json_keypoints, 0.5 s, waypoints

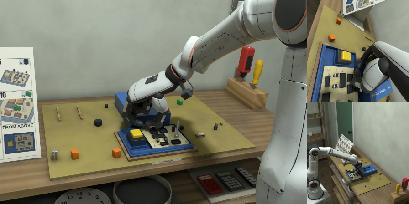R 584 -60 857, 15 -14 -98, 65 76 -1, 0, tips 25 52 154, 26 78 156, 9 64 90, -14 60 80, -31 60 72. Base. Camera -108 389 1310, 75 -52 -41, -53 -84 9
{"arm": {"points": [565.4, -42.8, 974.6, 577.2, -67.2, 857.3, 590.3, -52.0, 857.2], "thumb": [25.4, 52.0, 153.7], "index": [26.0, 78.4, 156.5], "middle": [9.5, 63.7, 89.6], "ring": [-14.2, 60.3, 80.0], "little": [-31.2, 59.5, 72.3]}, "base": [0.0, 0.0, 0.000]}

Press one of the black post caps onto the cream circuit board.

{"arm": {"points": [565.4, -43.1, 971.8, 577.6, -67.3, 854.5, 590.5, -52.0, 854.4], "thumb": [25.6, 58.6, 151.0], "index": [27.2, 71.8, 153.2], "middle": [9.5, 63.8, 89.6], "ring": [-14.3, 60.6, 79.8], "little": [-30.7, 59.5, 72.1]}, "base": [0.0, -0.3, 0.000]}
